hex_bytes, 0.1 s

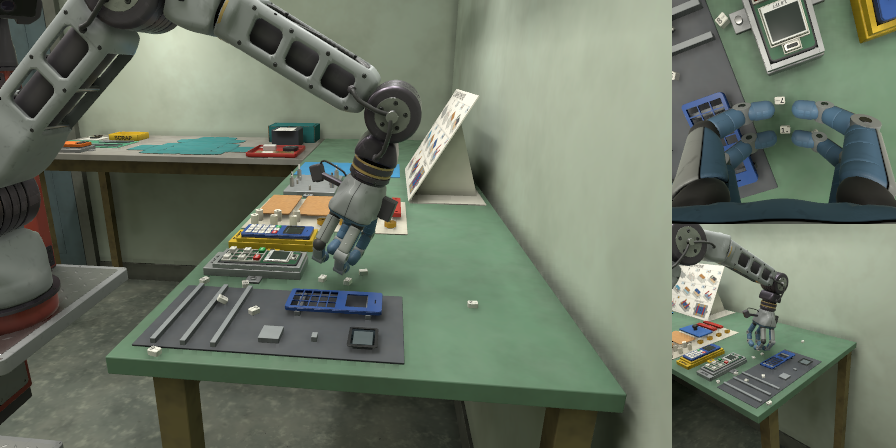R 1 289 696, -31 94 14, 41 0 91, 16, tips 18 -16 131, 18 16 130, -18 16 131, -18 -16 131. Base. Camera 1141, 0 31 95, 100 0 0

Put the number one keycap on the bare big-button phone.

7E980083E800800800D978007F280080080C8008008167FD800800800800800800
